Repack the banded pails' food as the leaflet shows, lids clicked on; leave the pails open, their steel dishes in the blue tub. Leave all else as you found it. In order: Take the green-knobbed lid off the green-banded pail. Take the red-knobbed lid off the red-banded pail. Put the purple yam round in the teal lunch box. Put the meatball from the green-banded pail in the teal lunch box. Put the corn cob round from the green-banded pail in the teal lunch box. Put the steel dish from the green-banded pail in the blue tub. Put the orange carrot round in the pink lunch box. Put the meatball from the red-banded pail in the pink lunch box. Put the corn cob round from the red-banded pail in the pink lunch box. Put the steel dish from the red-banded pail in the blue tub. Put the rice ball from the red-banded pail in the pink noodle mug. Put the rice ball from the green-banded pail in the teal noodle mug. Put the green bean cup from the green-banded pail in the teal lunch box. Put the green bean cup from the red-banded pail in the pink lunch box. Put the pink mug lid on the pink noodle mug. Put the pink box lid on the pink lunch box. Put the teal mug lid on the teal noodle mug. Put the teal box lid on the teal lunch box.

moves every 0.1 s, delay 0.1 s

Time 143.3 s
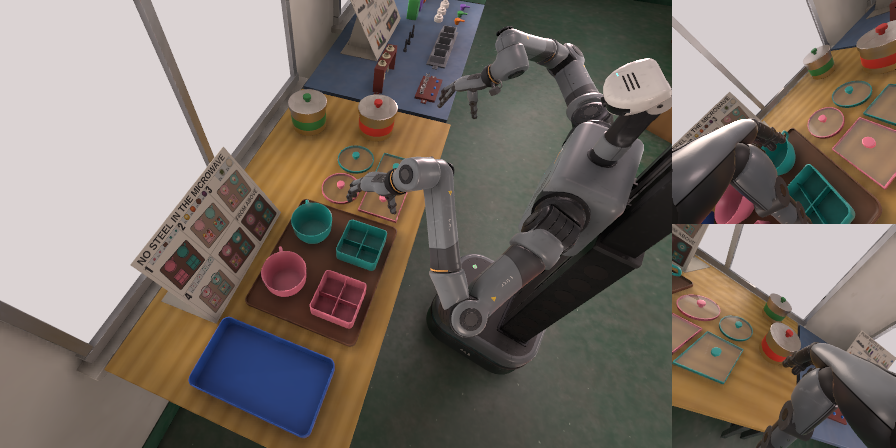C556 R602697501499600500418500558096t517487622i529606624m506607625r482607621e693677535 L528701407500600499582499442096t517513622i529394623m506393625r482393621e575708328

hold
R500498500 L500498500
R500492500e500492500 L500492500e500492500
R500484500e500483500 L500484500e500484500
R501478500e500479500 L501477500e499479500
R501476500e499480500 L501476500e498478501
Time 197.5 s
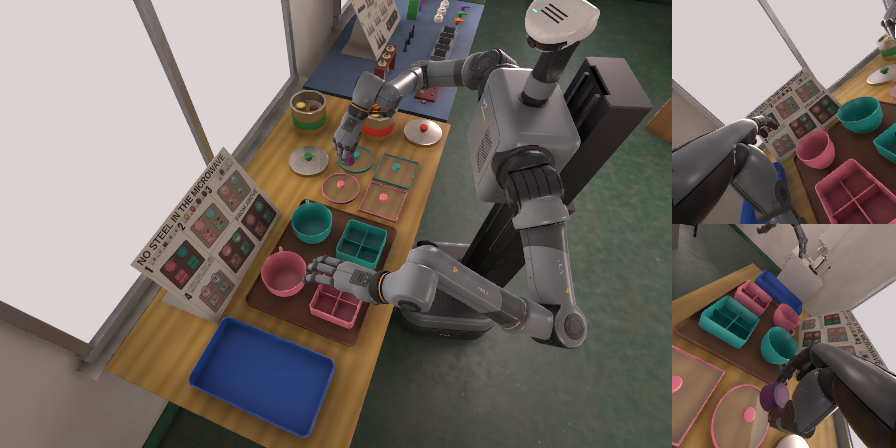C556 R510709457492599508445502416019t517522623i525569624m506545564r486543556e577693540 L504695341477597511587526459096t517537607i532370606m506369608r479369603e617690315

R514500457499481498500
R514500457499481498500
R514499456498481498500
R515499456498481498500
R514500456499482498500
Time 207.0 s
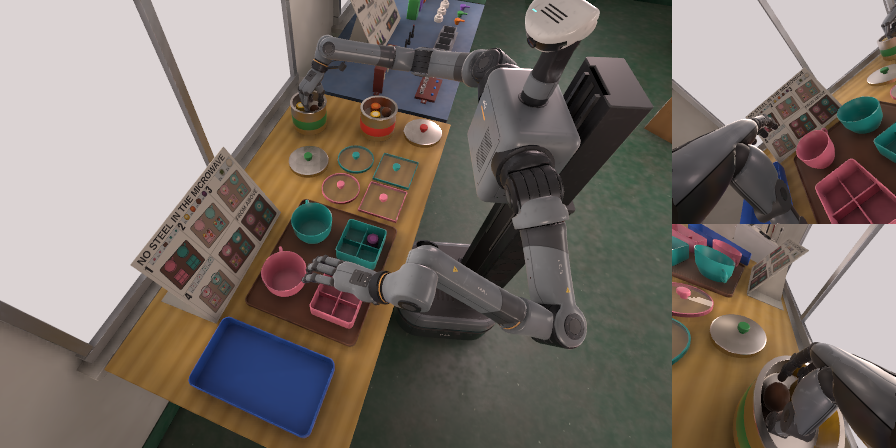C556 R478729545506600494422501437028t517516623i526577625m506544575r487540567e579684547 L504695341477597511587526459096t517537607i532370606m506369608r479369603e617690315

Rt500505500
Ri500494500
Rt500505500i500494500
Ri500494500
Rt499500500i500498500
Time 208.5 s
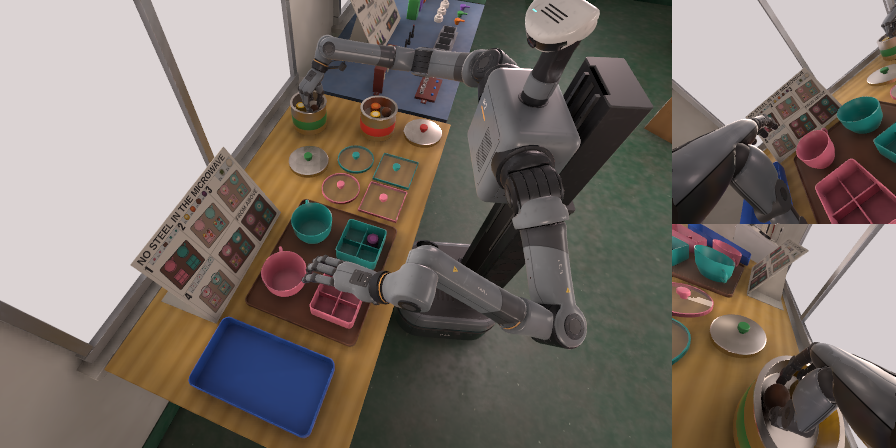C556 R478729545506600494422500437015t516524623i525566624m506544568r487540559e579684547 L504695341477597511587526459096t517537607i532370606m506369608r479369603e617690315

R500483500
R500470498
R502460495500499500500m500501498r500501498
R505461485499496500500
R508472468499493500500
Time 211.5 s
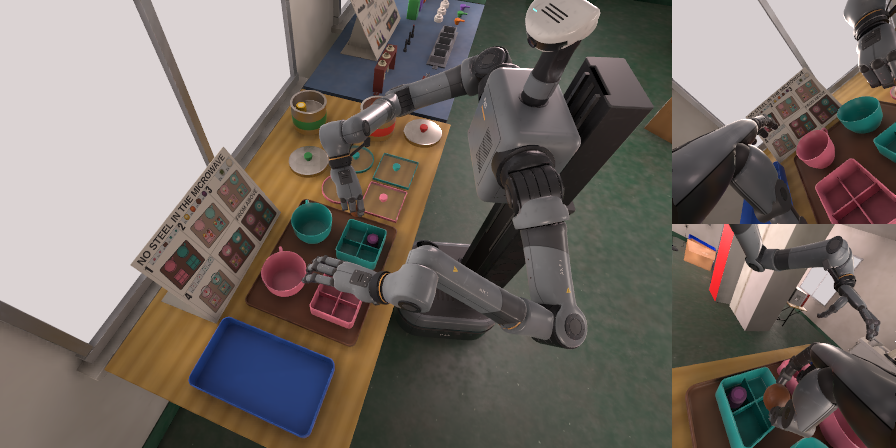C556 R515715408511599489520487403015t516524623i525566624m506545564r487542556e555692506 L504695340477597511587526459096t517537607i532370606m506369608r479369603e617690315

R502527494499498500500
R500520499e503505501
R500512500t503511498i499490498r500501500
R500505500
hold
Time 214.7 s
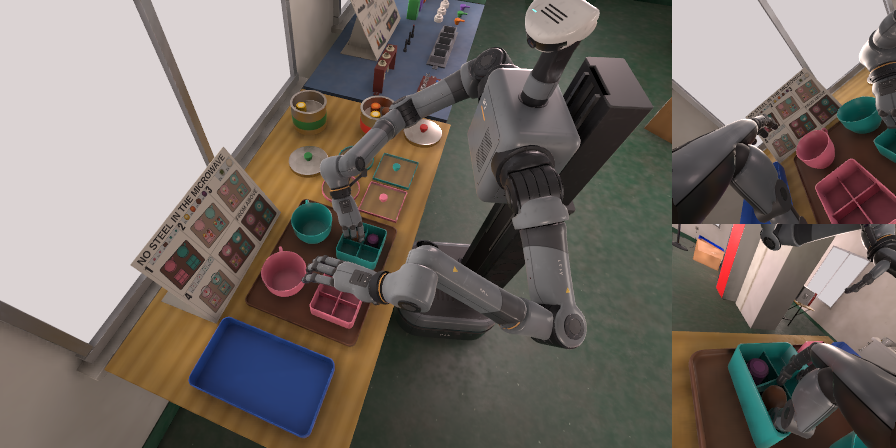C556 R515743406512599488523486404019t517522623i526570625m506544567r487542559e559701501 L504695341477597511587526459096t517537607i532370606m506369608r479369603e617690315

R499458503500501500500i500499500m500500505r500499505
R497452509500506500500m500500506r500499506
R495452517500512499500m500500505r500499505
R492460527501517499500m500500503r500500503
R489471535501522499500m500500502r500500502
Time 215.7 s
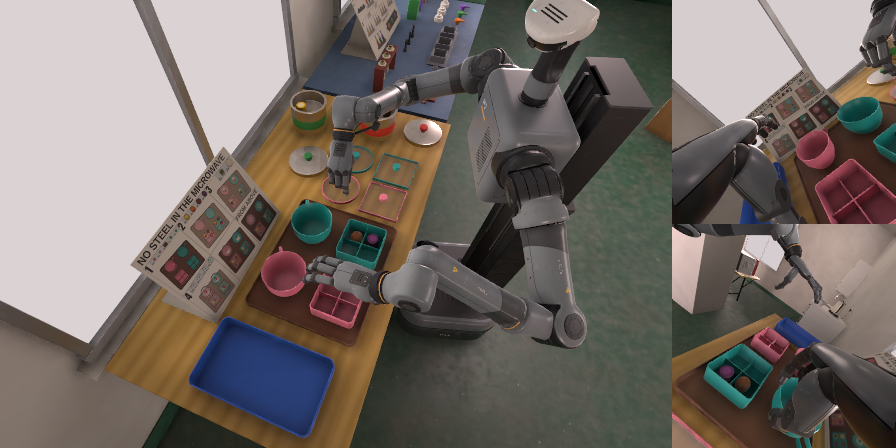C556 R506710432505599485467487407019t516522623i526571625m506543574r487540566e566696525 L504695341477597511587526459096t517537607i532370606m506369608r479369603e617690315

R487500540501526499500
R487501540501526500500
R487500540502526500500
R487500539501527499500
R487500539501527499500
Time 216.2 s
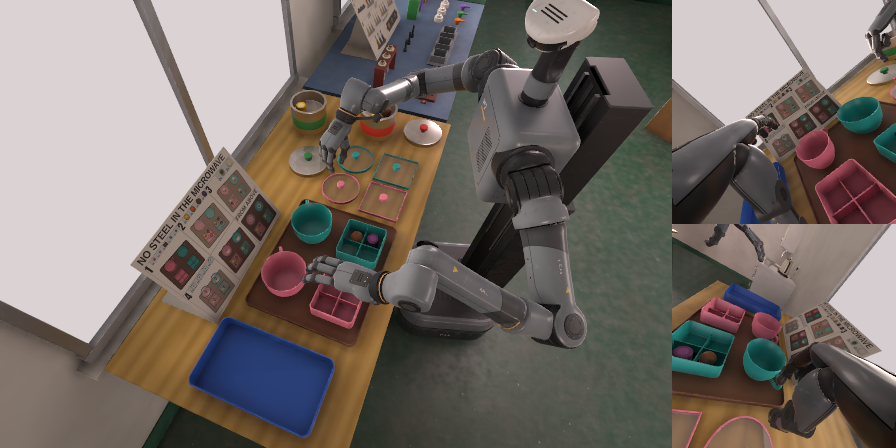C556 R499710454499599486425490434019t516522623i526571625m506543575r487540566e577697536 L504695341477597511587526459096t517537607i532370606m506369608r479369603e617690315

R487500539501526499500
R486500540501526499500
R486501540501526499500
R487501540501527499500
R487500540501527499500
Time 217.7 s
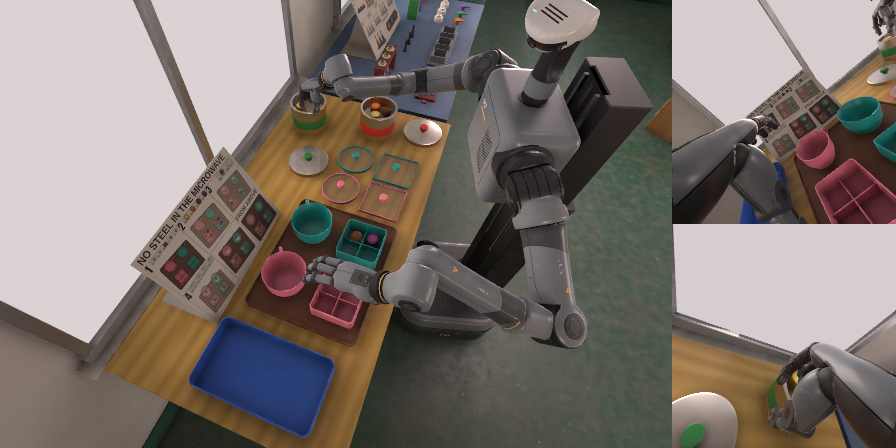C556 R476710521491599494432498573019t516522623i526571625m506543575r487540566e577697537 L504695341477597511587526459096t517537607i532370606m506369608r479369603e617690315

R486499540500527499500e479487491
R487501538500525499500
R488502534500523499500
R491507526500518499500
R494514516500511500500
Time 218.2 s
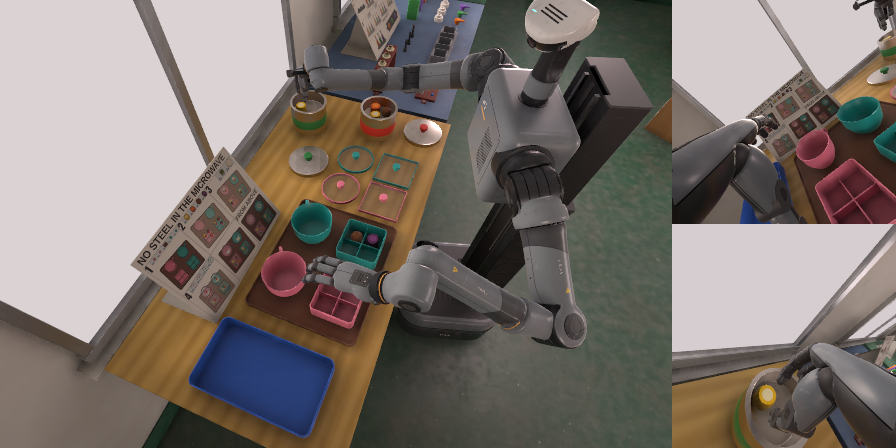C556 R469711542491600498474500597019t516522623i526571625m506544575r487540566e566690532 L504695341477597511587526459096t517537607i532370606m506369608r479369603e617690315

R497515508500506500500
R499510503
R499505500
hold
hold
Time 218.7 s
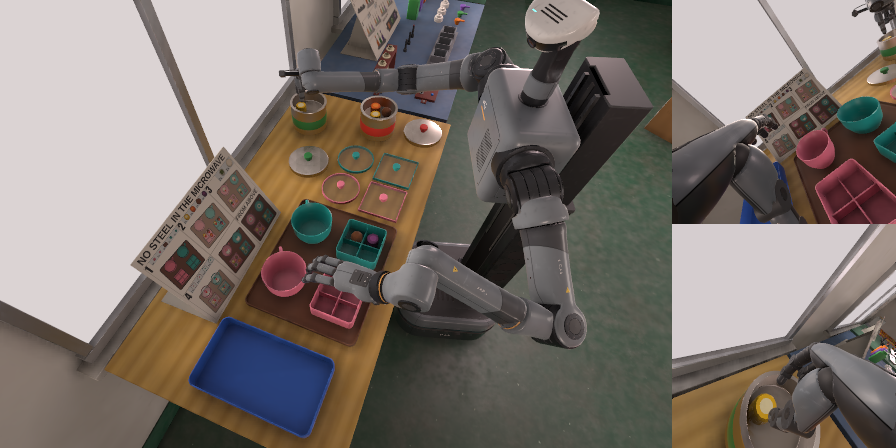C556 R467716547492600498485500599019t516522623i526571625m506544575r487540566e564689529 L504695341477597511587526459096t517537607i532370606m506369608r479369603e617690315

hold
R500509499t501494500i501506500
R500519498500499500500t501491500i501509500
R500523498
R500521499t500496500
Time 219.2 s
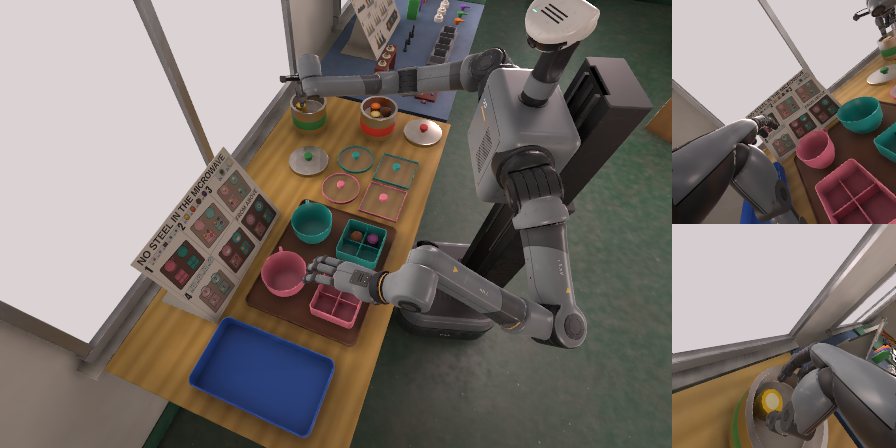C556 R467722546492600498484500599028t517516623i526577625m506544575r487540566e564691528 L504695341477597511587526459096t517537607i532370606m506369608r479369603e617690315

R500517500
R501512500
R501506500
hold
hold
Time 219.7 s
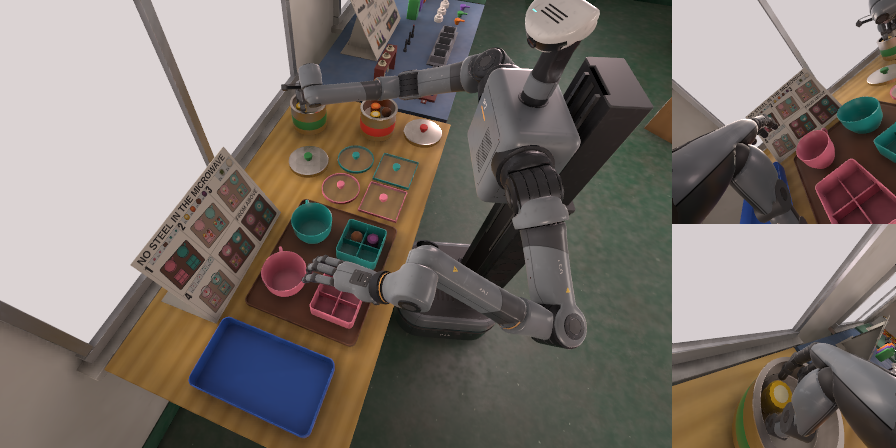C556 R467729546492600498484500599031t517514623i527579625m506544575r487540566e566693528 L504695341477597511587526459096t517537607i532370606m506369608r479369603e617690315

hold
hold
Rt500504500i500497500
Rt500506500i500495500
hold
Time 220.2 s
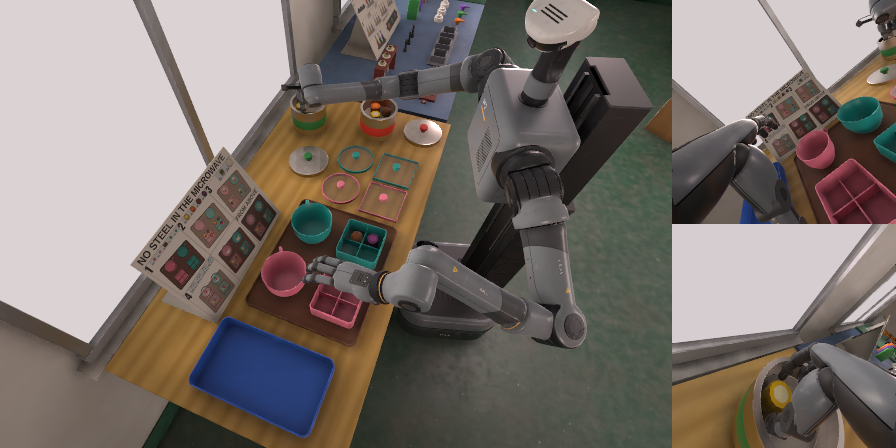C556 R467729546492600498484500599029t517515623i526578625m506544575r487540566e566693528 L504695341477597511587526459096t517537607i532370606m506369608r479369603e617690315

Rt500504500i500495500
Rt500503500i500495500
Rt500499500i500499500
Rt500504499i500495499m500500499r500500499
Rt500509498i499491498m500500497r500500497
Rt501512498i499489498
Rm500500497r500500497
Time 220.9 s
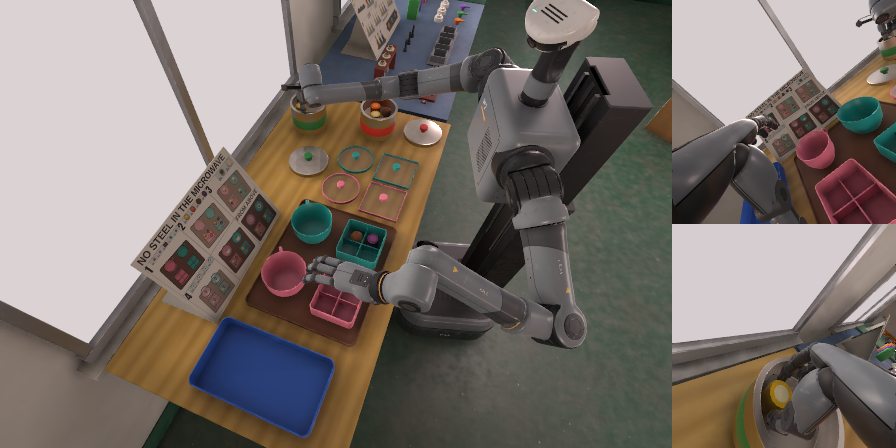C556 R467729546492600498484500599022t517519623i526573625m506544573r487540565e566693527 L504695341477597511587526459096t517537607i532370606m506369608r479369603e617690315

Rt502512499i499489498m500500497r500500497
Rt502512498m500500497
Rm500500497r500500497
R500498500
R500487500t502511498i499488497m500500497r500501497
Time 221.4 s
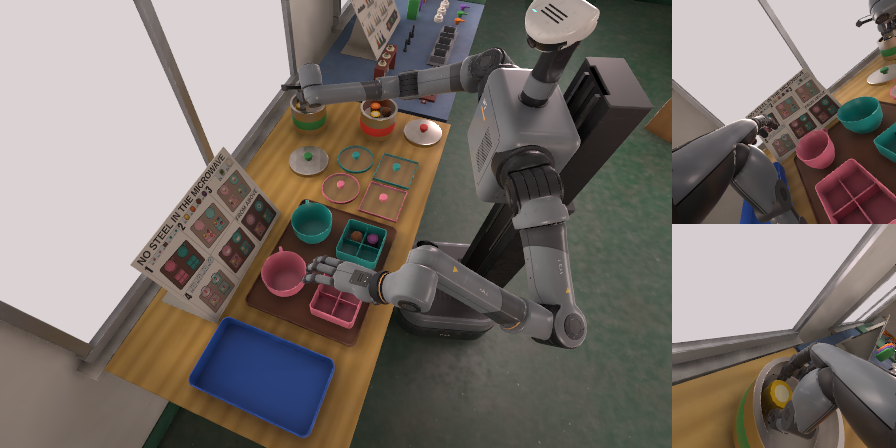C556 R467729546492600498484500599021t516521623i526573625m506544568r487540560e566693527 L504695341477597511587526459096t517537607i532370606m506369608r479369603e617690315

R500474499e498490506
R501463495501497500500
R504458489501493500500m500501498r500501498
R507468475501485499500
R510483463502477498500
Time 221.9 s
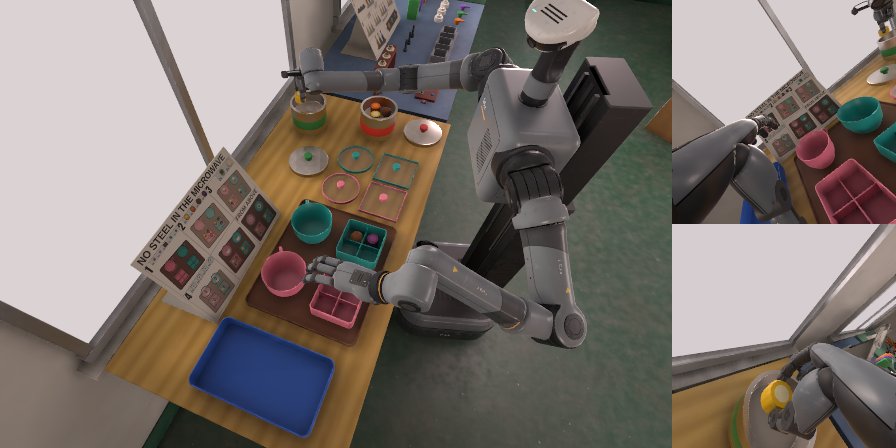C556 R468712543491600499476499597022t516520623i526572625m506544565r487542557e565689530 L504695341477597511587526459096t517537607i532370606m506369608r479369603e617690315

R512494457502474498500
R512499456501473498500
R512501456501473498500e513506508
R512501457501473499500
R512501457501473499500
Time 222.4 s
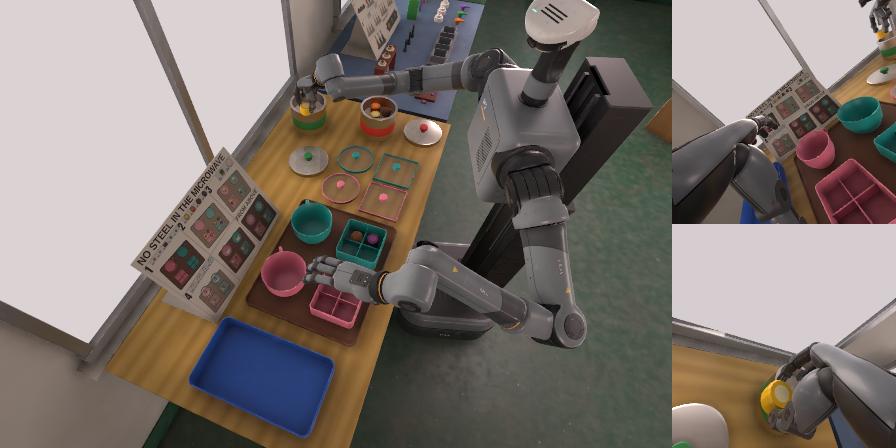C556 R474709521494600499436497577022t516520623i526572625m506545564r487542556e572694534 L504695341477597511587526459096t517537607i532370606m506369608r479369603e617690315

R512501456501474498500
R512501456501474498500
R511500456501473499500
R512500457502473499500
R512501457502473499500
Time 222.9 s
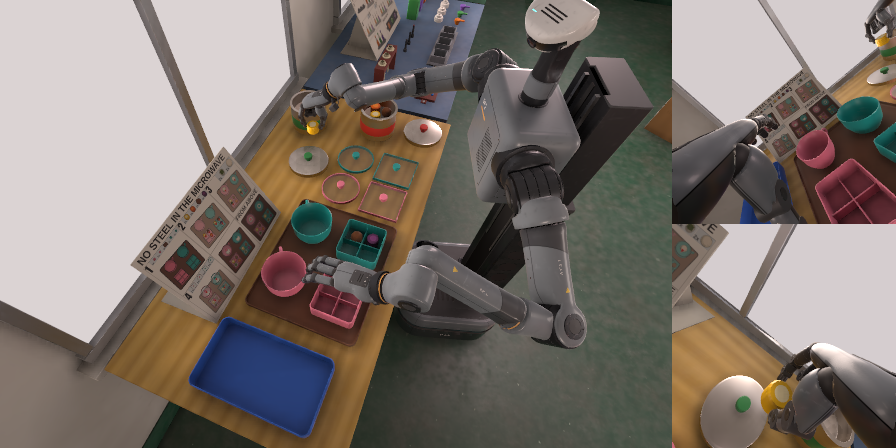C556 R481709495496600501405496531022t516520623i526572625m506545564r487542556e575696536 L504695341477597511587526459096t517537607i532370606m506369608r479369603e617690315

R512501457501473499500e498498500
R512500457501474499500
R512500457501474500500t503512498m500500499r500501500
R512500456501473500500
R512500457501473500500
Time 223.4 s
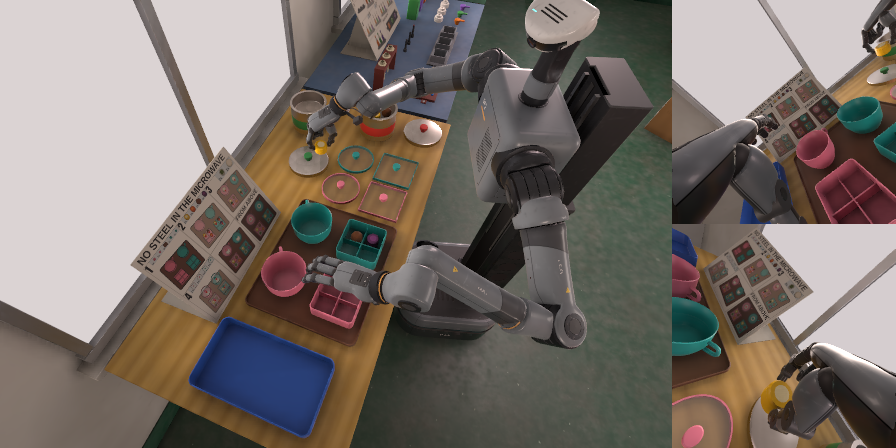C556 R487709473496600503401497485022t516520623i526572625m506545564r486542556e574696534 L504695341477597511587526459096t517537607i532370606m506369608r479369603e617690315

R512500457501474500500
R512499457501474501500
R512500457501473501500
R512500458501474501500
R512499458500474501500
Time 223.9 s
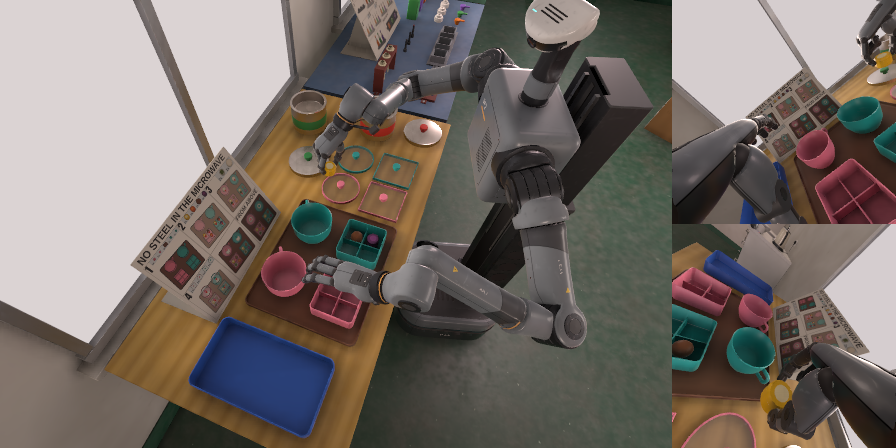C556 R495709447493600504425497434022t517520623i526572625m506545563r486543556e568695529 L504695341477597511587526459096t517537607i532370606m506369608r479369603e617690315

R512500457500473501500
R512500457501474501500
R512500458501474502500
R512499458500474502500
R512499457500474501500
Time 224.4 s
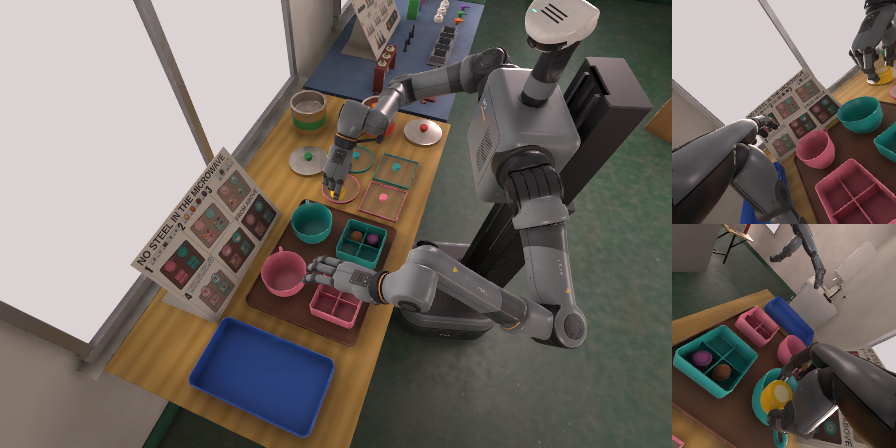C556 R502709423488599501466497406022t517520623i526572625m506545563r486543556e559692519 L504695341477597511587526459096t517537607i532370606m506369608r479369603e617690315

R512501458500473501500
R512505458500473502500
R512511459501475502500
R509521467501480502500
R506530477500486501500
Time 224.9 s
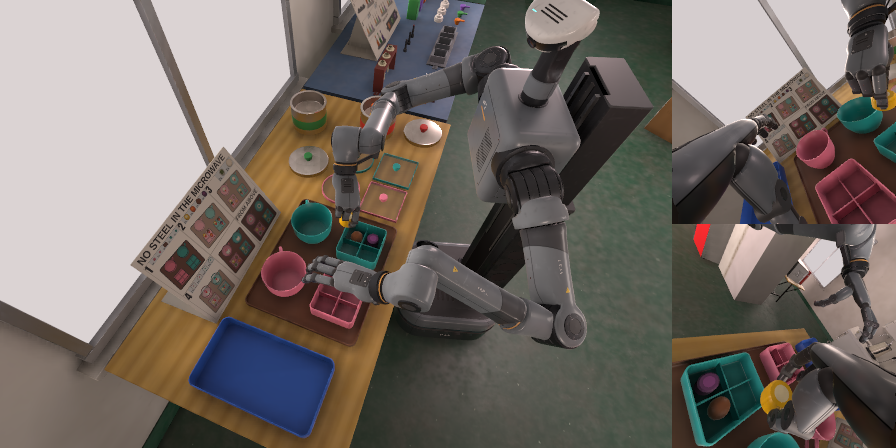C556 R508712401486599497511499401022t517520623i526572625m506545563r486543556e551687502 L504695341477597511587526459096t517537607i532370606m506369608r479369603e617690315

R503529489499492500500
R501524497
R501516501
R501508501
hold
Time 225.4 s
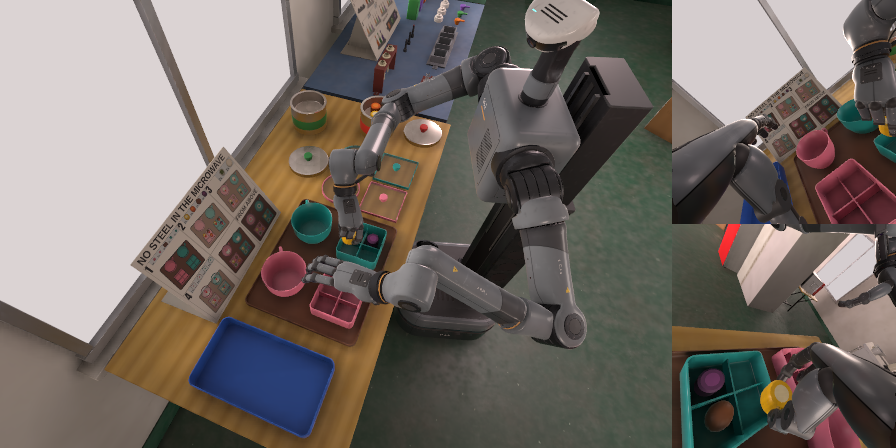C556 R510726395486599495525499403022t517520623i526572625m506545563r486543556e552690496 L504695341477597511587526459096t517537607i532370606m506369608r479369603e617690315

hold
hold
R499509501
R499518501500501501500
R500522501
R500523501
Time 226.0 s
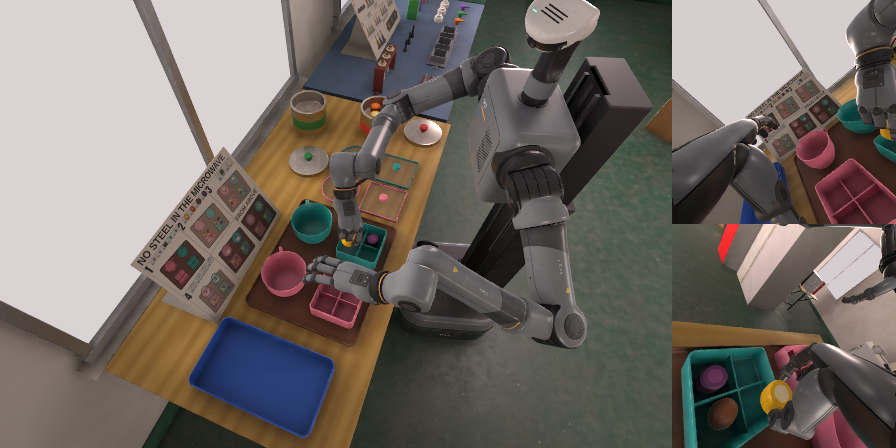C556 R509730395485599495525499403022t517520623i526572625m506545563r486543556e553692496 L504695341477597511587526459096t517537607i532370606m506369608r479369603e617690315

R500521500
R501518500
R501514500
R500510500
R500506500
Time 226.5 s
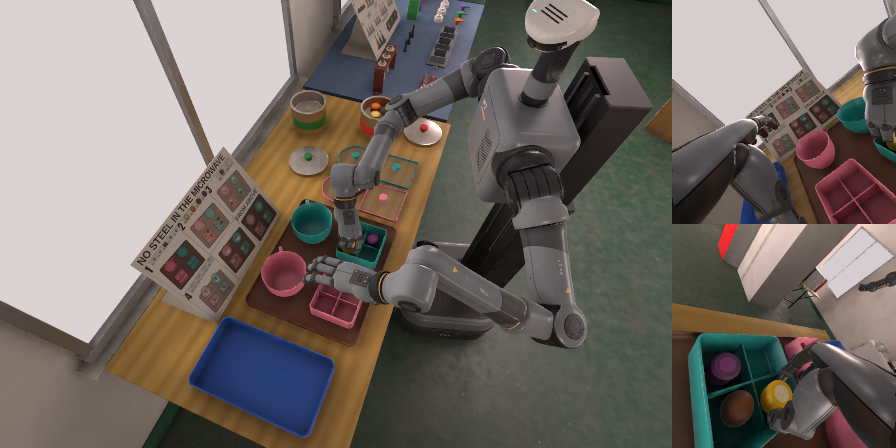C556 R509741395485599495524499403022t517520623i526572625m506545563r486543556e555696496 L504695341477597511587526459096t517537607i532370606m506369608r479369603e617690315

hold
hold
hold
Rt501506499i499494499 L500488501
R500500501t501500500i500499500 L499475502
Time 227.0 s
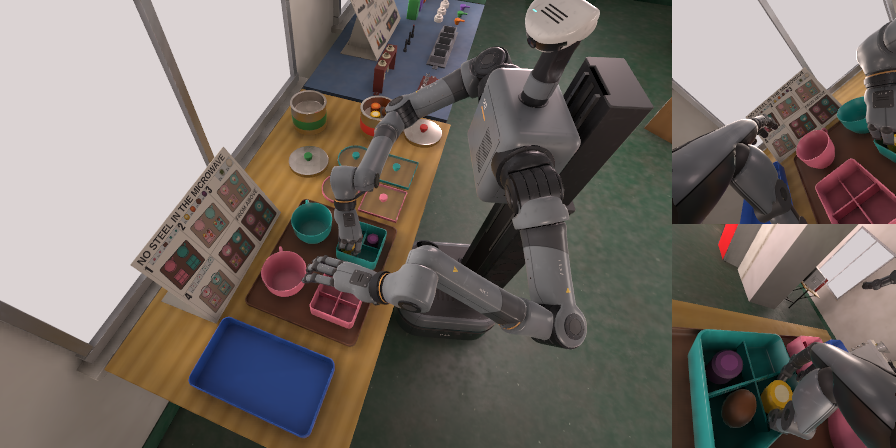C556 R509742395485599495524499403022t516520623i526572625m506545563r486543556e555696495 L505695341477597511587526459096t517537607i532370606m506369608r479369603e617690315

Rt500499500i500501500 L495465509500500499500
Rt500498500i500501500 L489462518500499499500
R500499501t500498500i500501500 L481469530499498498500
R500497501 L474480540499498497500
R500488501t500498500 L471489544499498497500
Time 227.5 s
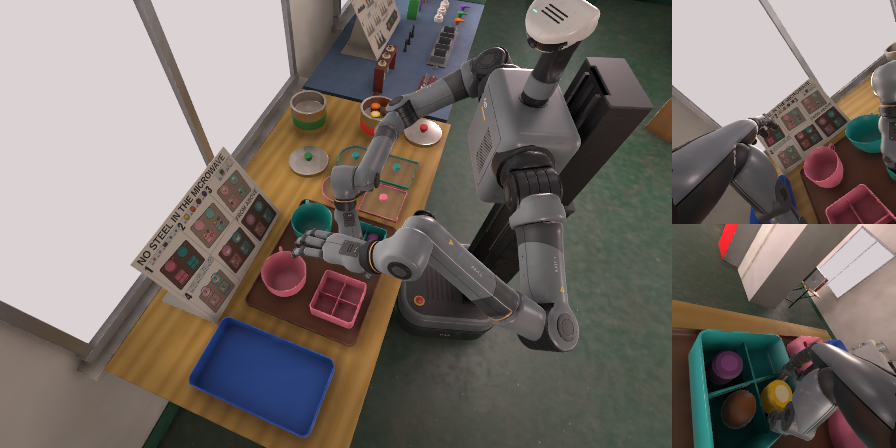C556 R509742395485599495524499403025t516519623i526575625m506545563r486543556e555696496 L498678350479597510589523460096t517537607i532370606m506369608r479369603e606680311

R500476500 L471495544499498497500
R500465500t501499500m500499503r500499503 L473498542499498498500
R500459501m500499505r500498504 L474499539499498499500e464475507
R501454505500502500500m500499507r500498506 L473500539500498498500e453503516
R501450510500503500500m500500506r500498506 L471501544500498498500e445516524
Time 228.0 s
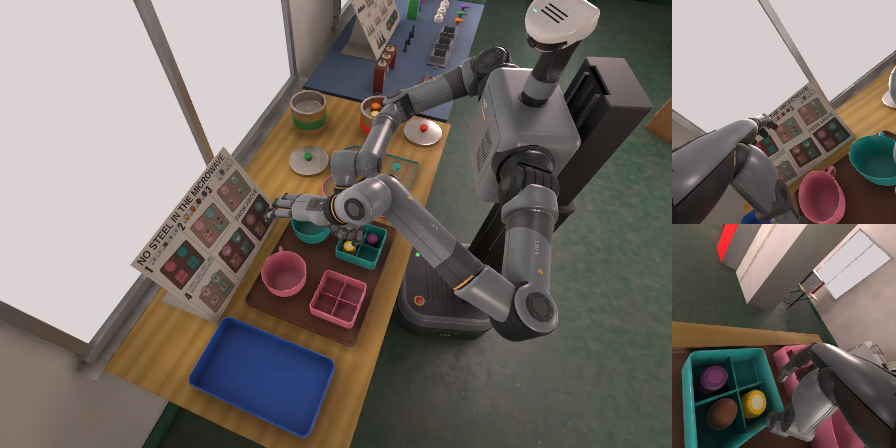C556 R510725396484599495524499403026t517517623i526575625m506544567r487542560e553692497 L483676372485599506592516464096t517537607i532370606m506369608r479369603e585660311

R502452518499505500500m500500506r500499505 L470501548500498498500e445516530
R503455527499508499500i500501500r500500504 L471500548499498497500e448510534
R504461537498510499500 L471500549499498497500
R505469543497512500500m500500501 L471500549499499498500
R506479548497513500500 L472500548499499498500
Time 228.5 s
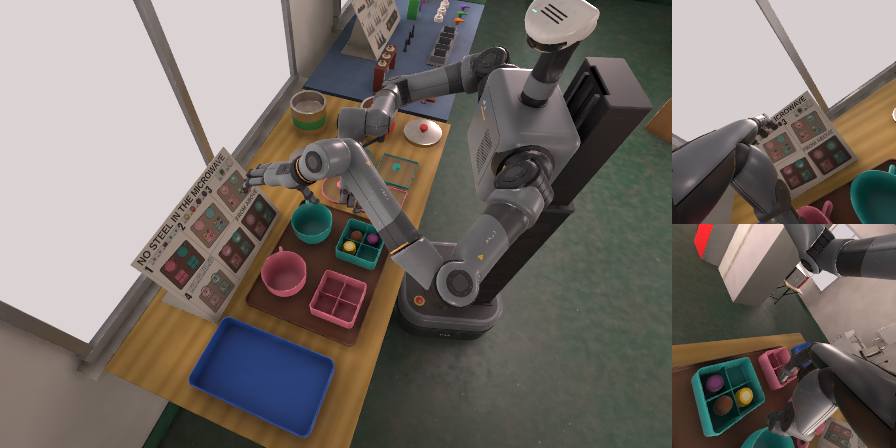C556 R511701410484599494510496401026t517517623i526576625m506543574r487541566e552686508 L467676397492600504594509468096t517537607i532370606m506369608r479369603e557666327

R506486550498514499500 L472501546498498498500
R506493552497515499500 L471501546498498498500
R506498553497515499500 L471501546499498497500
R506500553497515499500 L474500544499498498500
R506500553497515500500 L477500540499498499500
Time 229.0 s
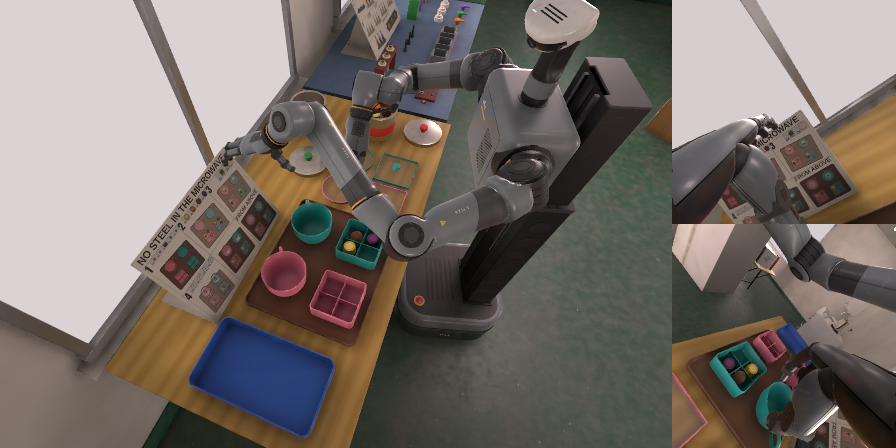C556 R514695439482598493482490402026t517517623i526576625m506543574r487541566e565689531 L450676421498600501596502472096t517537607i532370606m506369608r479369603e538662353

R506501553497515500500 L481501532499499499500
R506501553498515499500 L486501525
R506500553498515499500 L491501517500500500500
R506500552497515500500 L495501509
R506501552497515500500 L498501504500500500500
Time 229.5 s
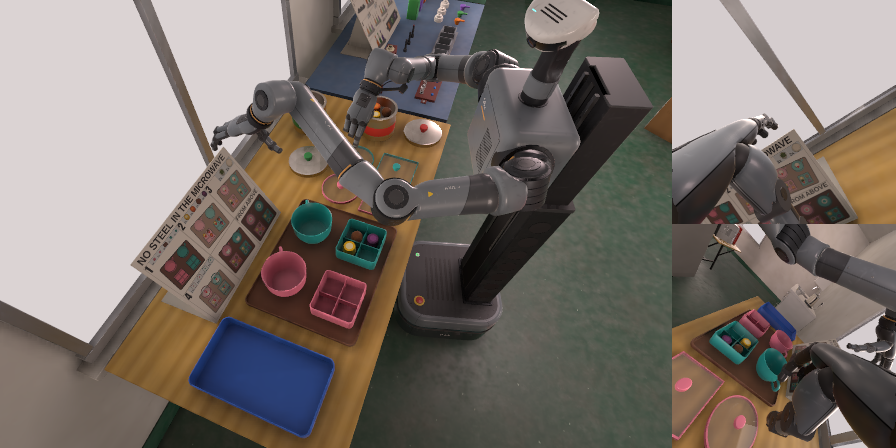C556 R517695469480598492455484412026t517517623i526576625m506543574r487541566e590691549 L442676434500600500597500474096t517537607i532370606m506369608r479369603e532657373

R505501553497516499500
R505500553497515499500e543503506
R505500553497515499500e540506501
R505501553497516500500e537507497
R505501554498516500500e533508495
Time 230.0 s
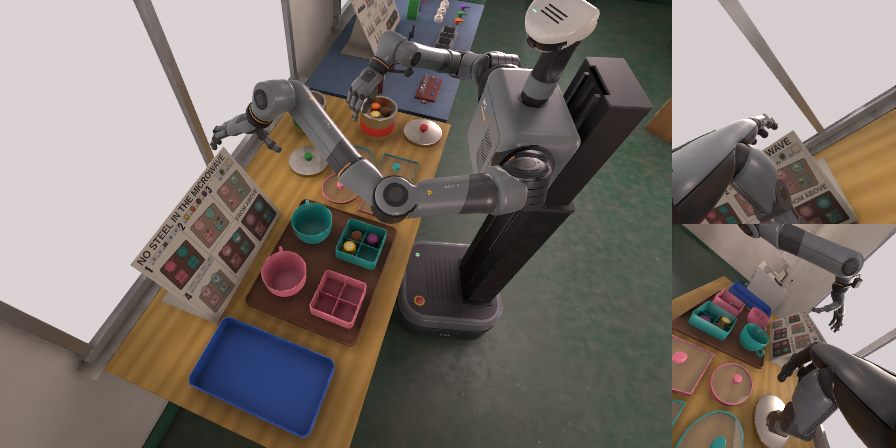C556 R520695498478597492431479431026t517517623i526576625m506543574r487541566e615692555 L442676435500600500597500474096t517537607i532370606m506369608r479369603e532657374

R505501554498515499500e528507494
R505500554497515499500
R504500554497516500500
R504501553497516500500
R505501550497514500500
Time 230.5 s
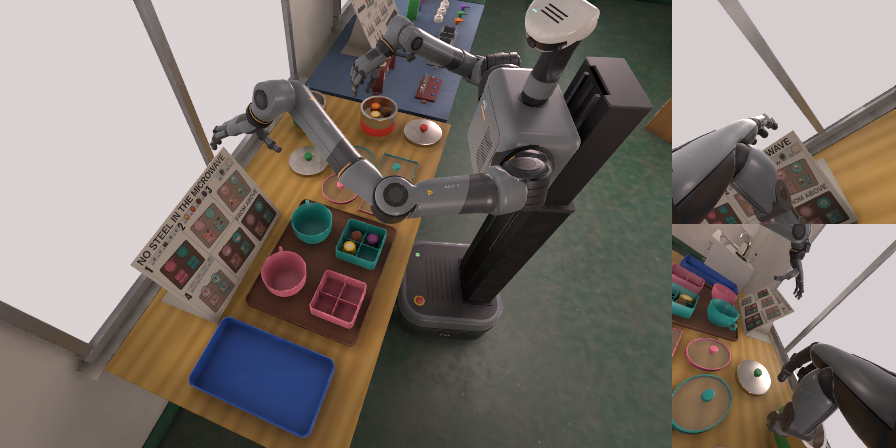C556 R522695525476597493416476452026t517517623i526576625m506543574r487541566e631696551 L442676435500600500597500474096t517537607i532370606m506369608r479369603e532657374

R505501546498513500500
R503500537499511499500
R502500528499508499500
R502500518499505500500
R501500509500503500500
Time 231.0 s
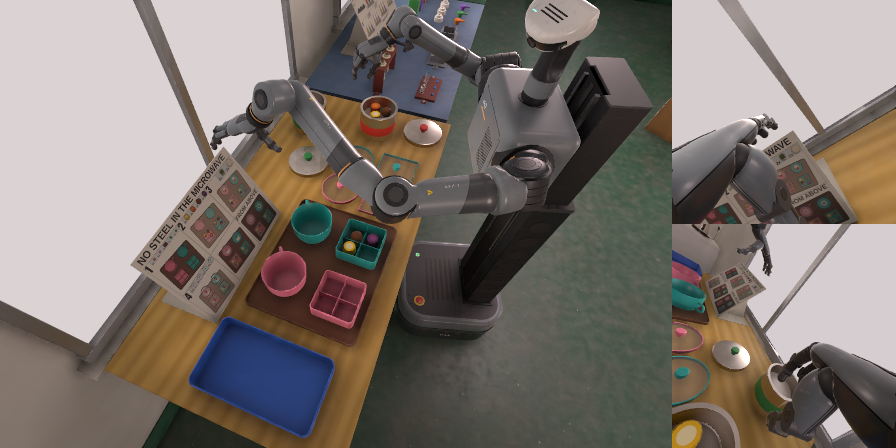C556 R525695548476597494407475474026t517517623i526576625m506543574r487541566e635697549 L442676435500600500597500474096t517537607i532370606m506369608r479369603e532657374

R500500504
R500500501
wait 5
R501499499
hold
hold
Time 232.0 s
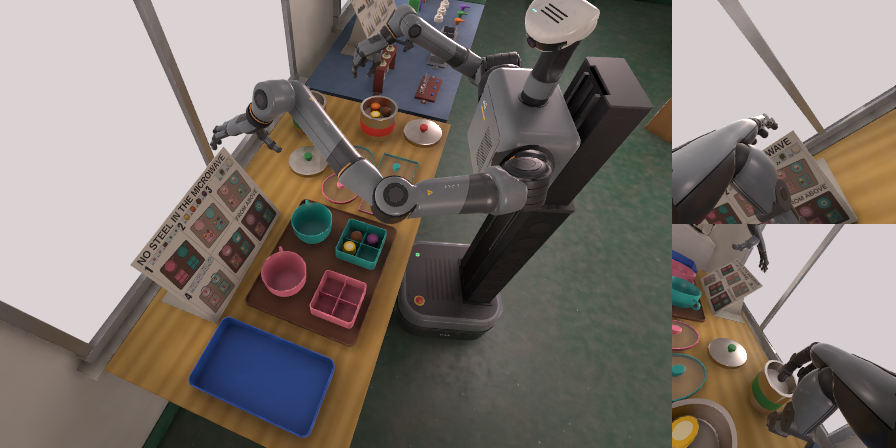C556 R525695550475597494406475476026t517517623i526576625m506543574r487541566e636697549 L442676435500600500597500474096t517537607i532370606m506369608r479369603e532657374

hold
B500500495
B501500485
B502500471
R501501502 L500500503 B503500458
B503500447
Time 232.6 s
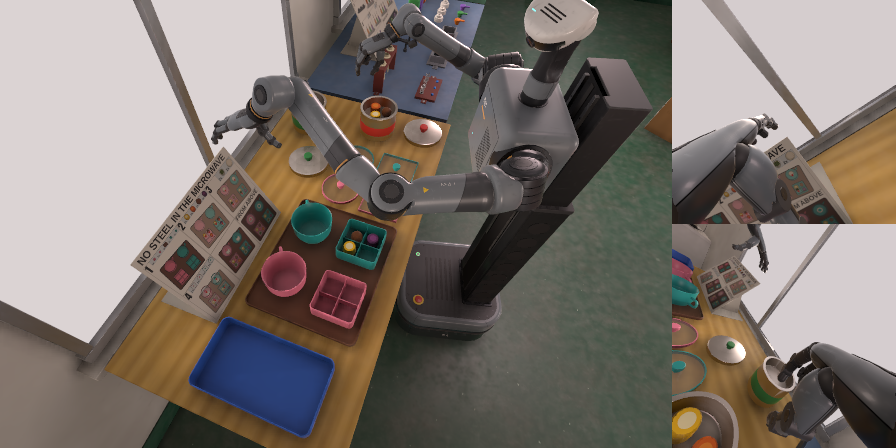C556 R529695554475597495405475479026t517517623i526576625m506543574r487541566e640697549 L441676442500600500595500470096t517537607i532370606m506369608r479369603e529657378

L501499503 B504500438
B505500432
R501499500 B505500427
B505500425
R501500500 B505500425
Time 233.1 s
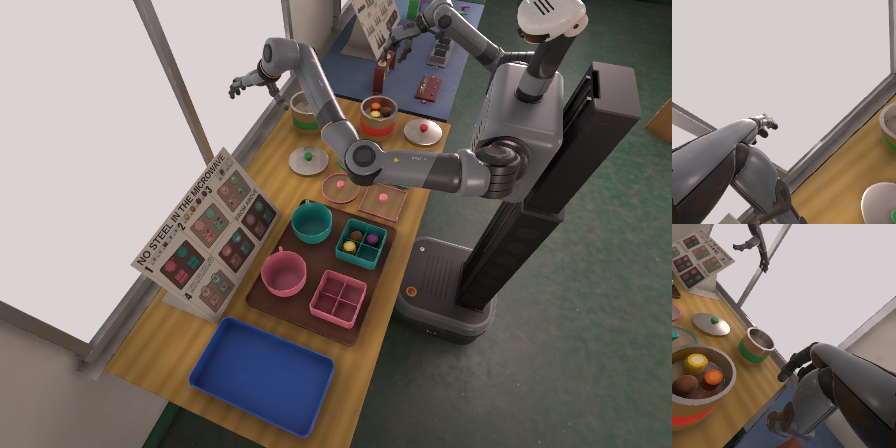C556 R559695575475597501403475502026t517517623i526576625m506543574r487541566e665697544 L447676488500600500586500448096t517537607i532370606m506369608r479369603e516657405

B505500428
B504500433
B504500441
B503500451
R499499499 B503500463
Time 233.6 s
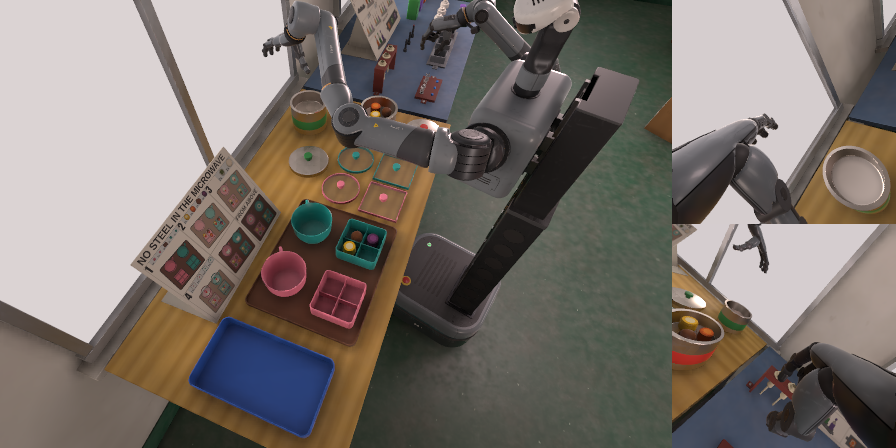C556 R596695590476597508407475528026t517517623i526576625m506543574r487541566e690697532 L465676535500600500569500428096t517537607i532370606m506369608r479369603e511657436

L499500498 B502500476
R498500499 B501500489
R497500499 L498500497
hold
hold
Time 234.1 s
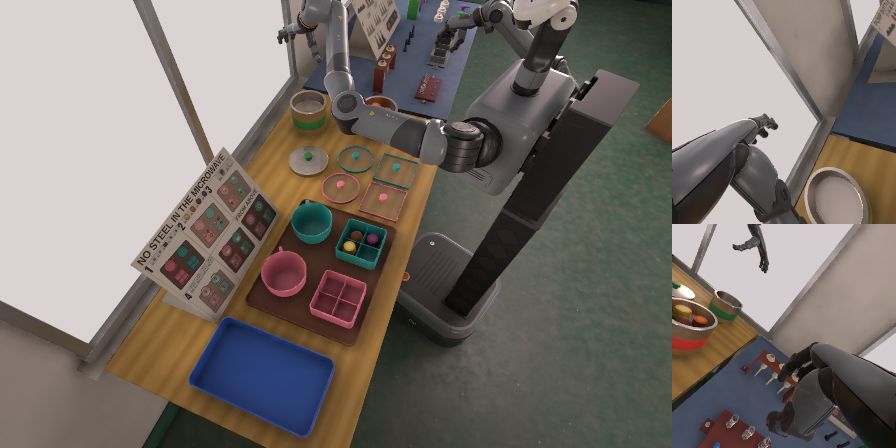C556 R608695593477597510410475535026t517517623i526576625m506543574r487541566e697697527 L473676548500600500563500422096t517537607i532370606m506369608r479369603e510657446

R501500500
hold
L500500500
hold
hold
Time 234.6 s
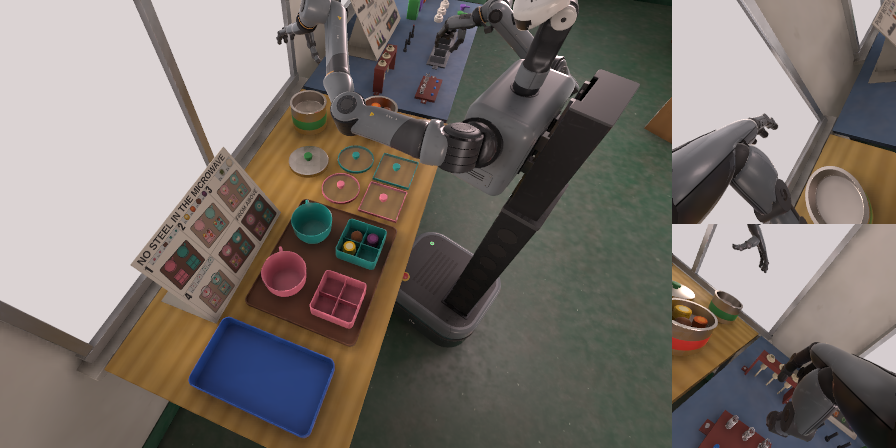C556 R608695593477597510410475535026t517517623i526576625m506543574r487541566e697697527 L473676548500600500563500422096t517537607i532370606m506369608r479369603e510657446

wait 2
Lt500499500i500502502m500503501r500500501
Lt500494505i499508508m500527508r501514507
Lt499485511i498514513m500564498r505554509
Lt500481513i498520514m500575478r507583483
Lt500483510i498518510m500556462r506571458
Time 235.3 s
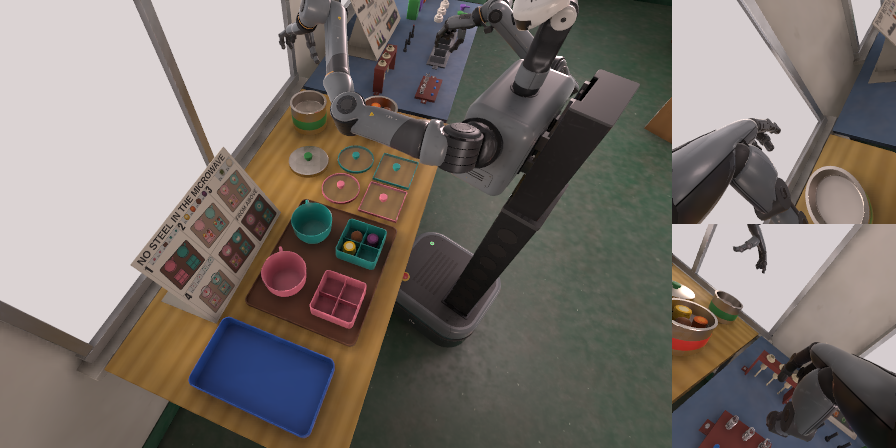C556 R608695592477597510410475535026t517517623i526576625m506543574r487541566e697697527 L473676548500600500563500422096t517528614i531379616m506416613r483405614e510657446

Lm500525471
Lt500494502
Lm500502494r500501493
Lm500502496r500500495
Lt499493502i499505502r500500497
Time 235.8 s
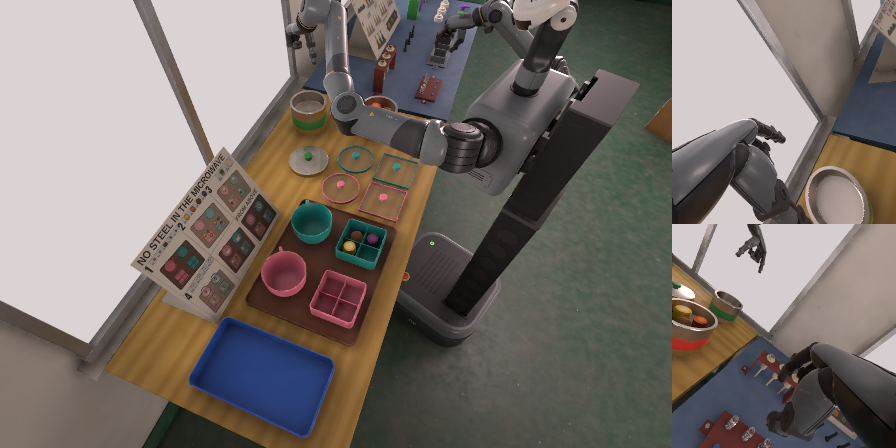C556 R608695592477597510410475535026t517517623i526576625m506543574r487541566e697697527 L473676548500600500563500422071t517513622i529394623m506455576r487460569e510657446

L500509500t500488502i499511502
L499520500i499509502
L499531500
L499539500i500503499
L499545500
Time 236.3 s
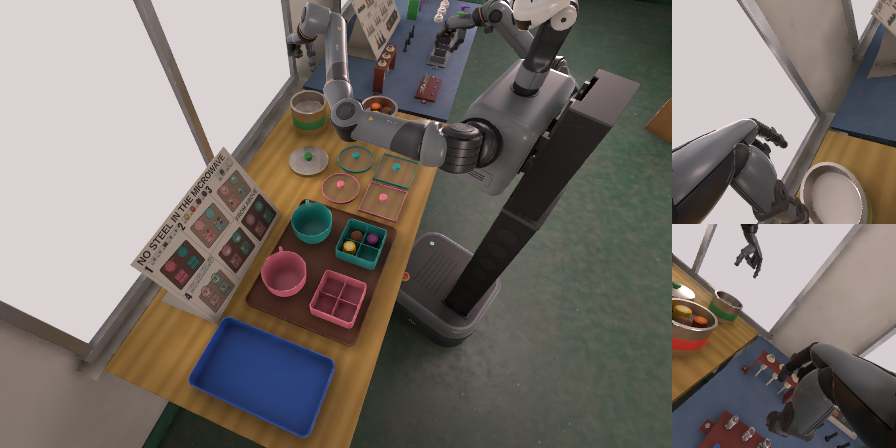C556 R608695592477597510410475535026t517517623i526576625m506543574r487541566e697697527 L473686548500600500563500422054t517501624i528404626m506457575r487460567e510661445

L499547501t499499500i500499500
L499544501t499500500i500501500
L499539500i500501500
L499531499e501511496
L499524500
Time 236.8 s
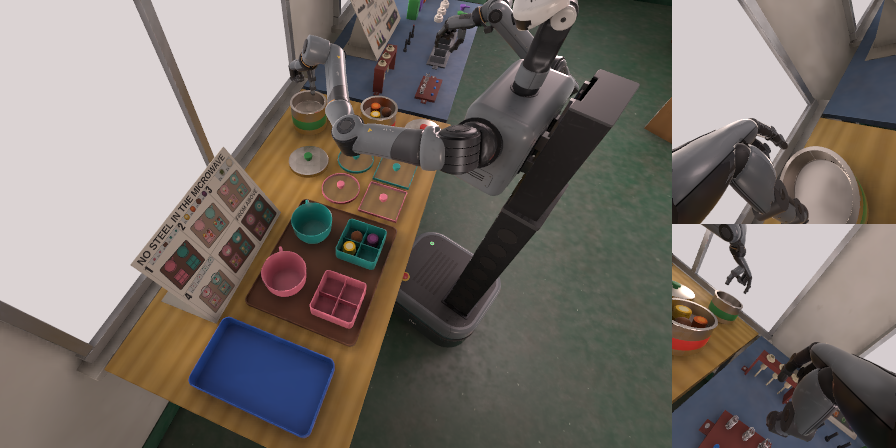C556 R608695592477597510410475535026t517517623i526576625m506543574r487541566e697697527 L472710548500600500563499422052t517501624i528407625m506457575r487460567e511673443

L499514500
L500508500
hold
hold
hold
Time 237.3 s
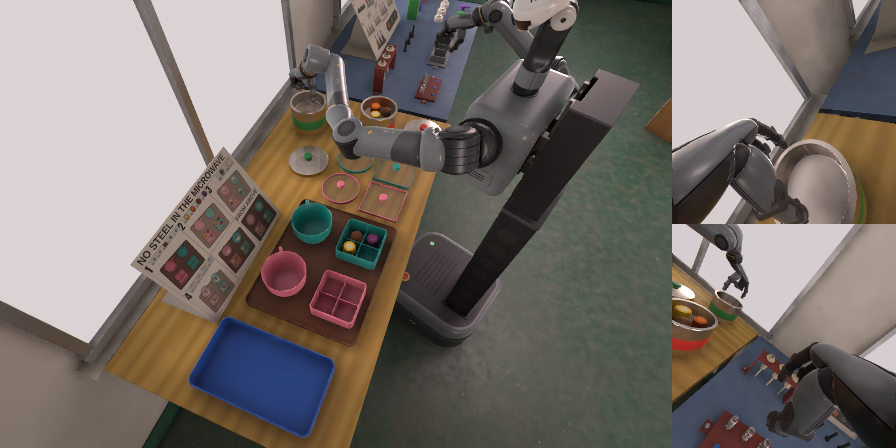C556 R608695592477597510410475535026t517517623i526576625m506543574r487541566e697697527 L472716548500600500563500422052t517501624i528407625m506457575r487460567e512675442

L502512499500501501500
L504524498
L504528499
L501526500
L500522500
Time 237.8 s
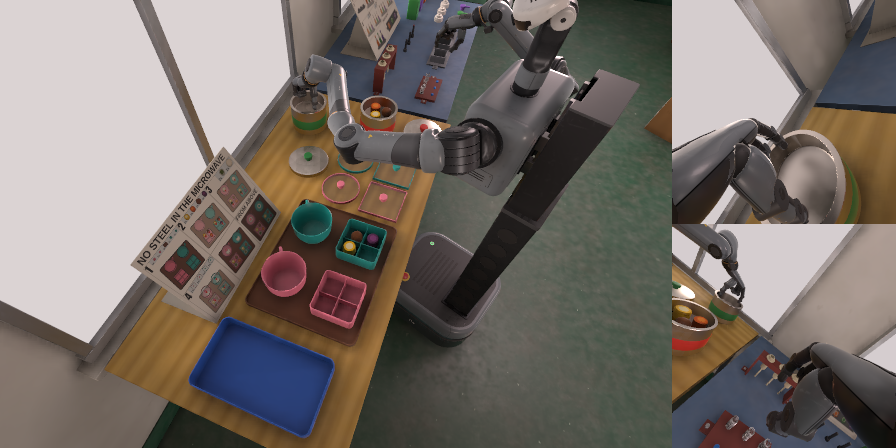C556 R608695592477597510410475535026t517517623i526576625m506543574r487541566e697697527 L473725548499600500562500422052t517501624i528407625m506457575r487460567e513679441

L500516499
L500507500
L500502500
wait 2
Lt499512498i501497500
Li501495500
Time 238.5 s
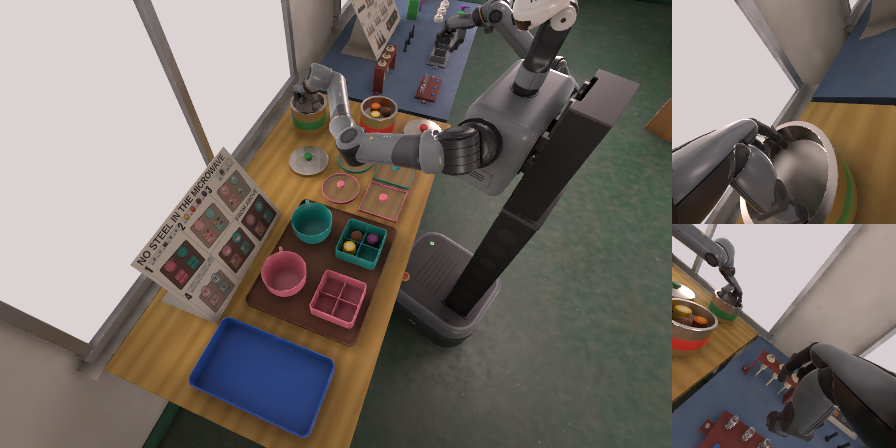C556 R608695592477597510410475535026t517517623i526576625m506543574r487541566e697697527 L473731548499600500562500422052t517501624i528407625m506457575r487460567e514682442

Lt499511498i501495500
Lt499510497i501491498
Lt499511497i501487497
Lt498514495i501486496
Lt498515495
Lt498519493i501486496
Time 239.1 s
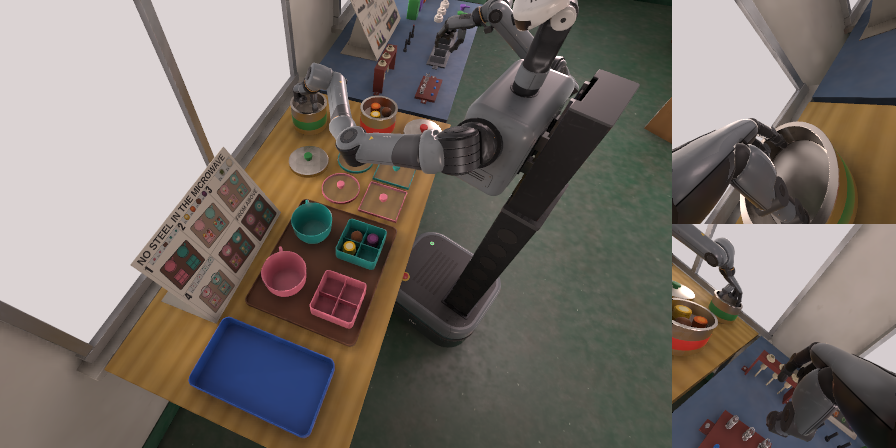C556 R608695592477597510410475535026t517517623i526576625m506543574r487541566e697697527 L473731548499600500562500422057t516504624i528405626m506457575r487460567e514682442

Lt498522492
hold
hold
hold
hold
L500485499
